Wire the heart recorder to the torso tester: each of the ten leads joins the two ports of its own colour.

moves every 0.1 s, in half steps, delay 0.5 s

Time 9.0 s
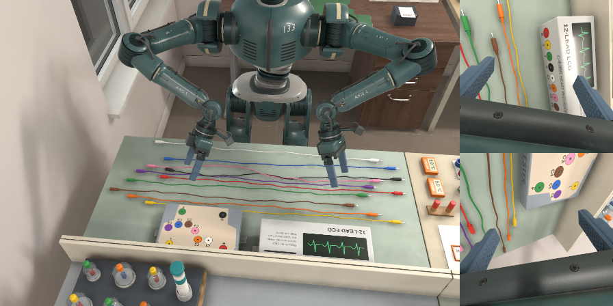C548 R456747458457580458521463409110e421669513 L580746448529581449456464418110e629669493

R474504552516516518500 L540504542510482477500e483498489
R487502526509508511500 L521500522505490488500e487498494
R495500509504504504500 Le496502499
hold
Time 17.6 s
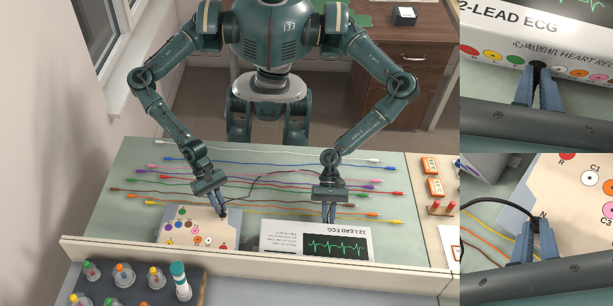C548 R484772433535576445417499445010e419704516 L567776421492564424401500511010e624695489

hold
hold
L501500501
hold
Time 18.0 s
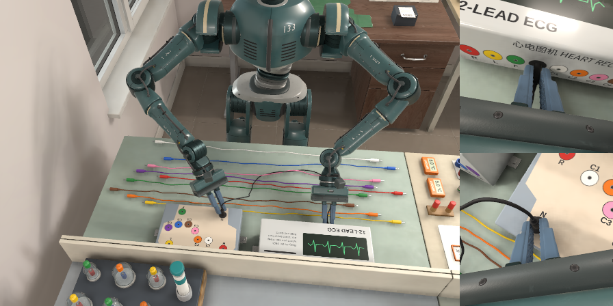C548 R484772433536576445417499445010e418704517 L567776421492564423401500511010e625695489

hold
hold
hold
R499484504 L502490510
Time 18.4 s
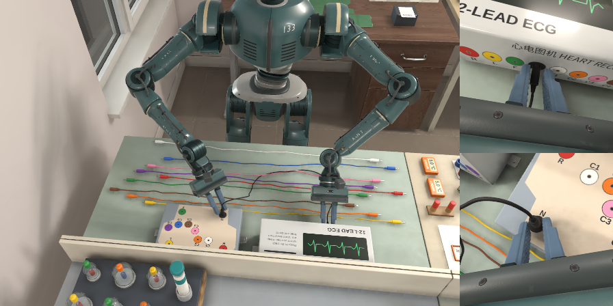C548 R483772434536576446417500445018e418704517 L567776421492564424401500511018e625695489

R495464509 L508480521500498500500
R487442518500498503500e475464515 L524470533500490500500
R477428525503496508500e472448515 L542468543500478500500
R459422541514490521500 L562468548500464500500e531484520
R445424558521484533500 L575474552500454500500e526488519
R436444567526478543500 L581482547500450500500
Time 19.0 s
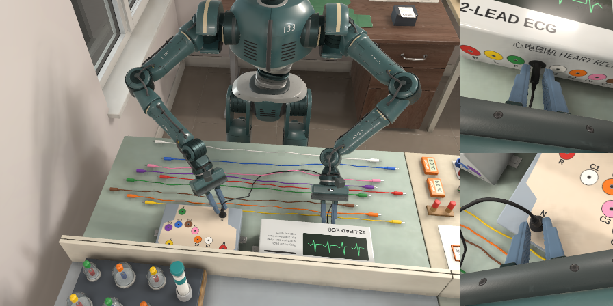C548 R483770434536576446417500445018e418703517 L568775422492564423401500511018e625695490

R431468567528476547513 L583490546500448500513
R429490565531476550500 L584496542500448500500
R429502563531476550500 L584500542500448500500
R432514560531476550500 L582502540500450500500
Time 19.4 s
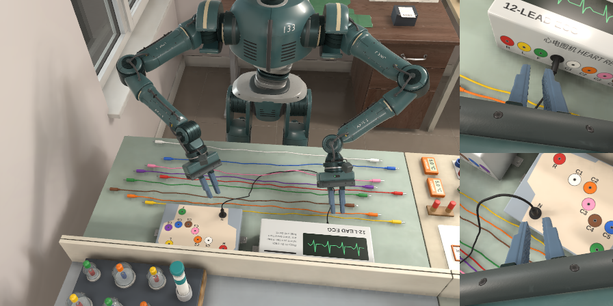C548 R477755441530582452420495441018e412693521 L578768431506564423400500492018e632691494

R432522560531476550500 L580506540500450500500
R432532557531476550500 L578508539500448500500
R434538554531476550500 L577512538500448500500e510502509
R437542551529476548500e520498475 L574514535500450500500
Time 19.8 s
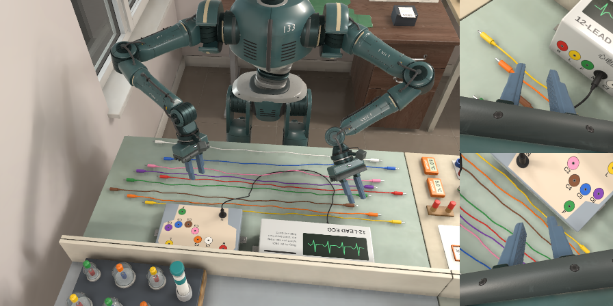C548 R463749455507596473434484426031e409683524 L595766440533564431410500457031e637691498

R440546548529478548500 L572516534500450500500
R444554544528478550500 L568522532500450500500
R447562541529478548500 L561526531500450500500
R458560532526478543500 L548528525500454500500
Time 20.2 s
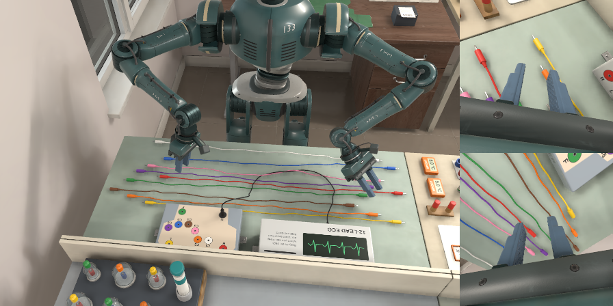C548 R449754467476597492454482413031e411680522 L612767448556564447431500427031e640693501

R467556524521482536500 L533528520500462500500
R479550514515486528500 L522526515500472500500
R489540506511490518500 L512520508500480500500
R496522502505496510500 L503510503500490500500
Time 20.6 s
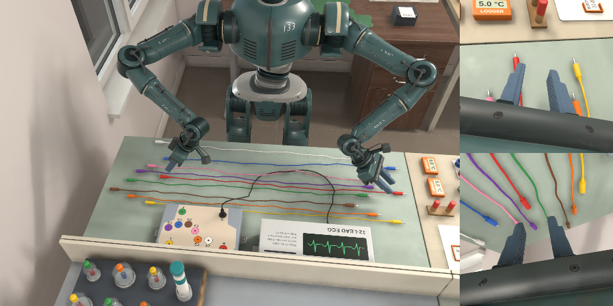C548 R437764477444583505475489404031e416682516 L626771455571564471462500408031e642694503

hold
L500500500500500500500
hold
R500502500500500500487 L501502499500500500487
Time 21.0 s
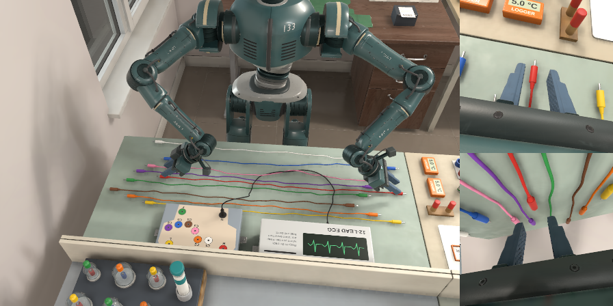C548 R431776481425565508489500401031e425692509 L633777459576564490488500401031e640699502

R494510500 L507510498
R487518502501502499500 L514520497500502500500
R489524503 L511526497
R494528500 L504526498
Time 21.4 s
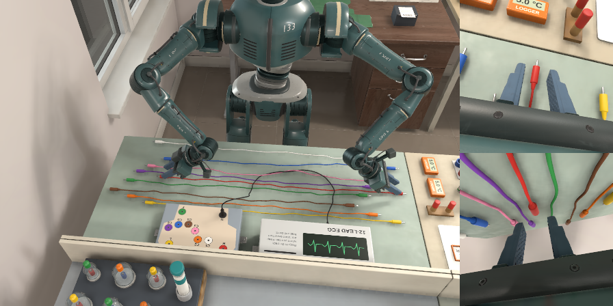C548 R430777481423564508489500401031e426693508 L633778459576564492489500401031e639699502

R500522500 L500520500
R501512499 L500512500
R500508500499500499500 L499506499
hold
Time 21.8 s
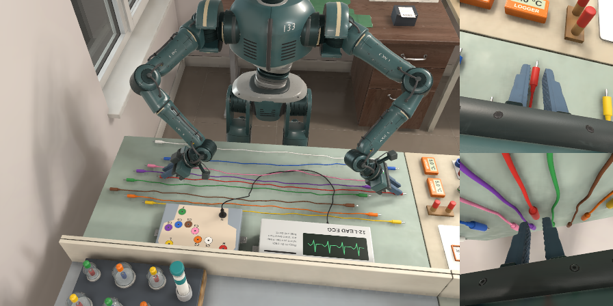C548 R429780481424564509488500401018e425694508 L635780459576564491489500401018e639700502

hold
R501506499499500499482 L500504500501500501482
hold
hold
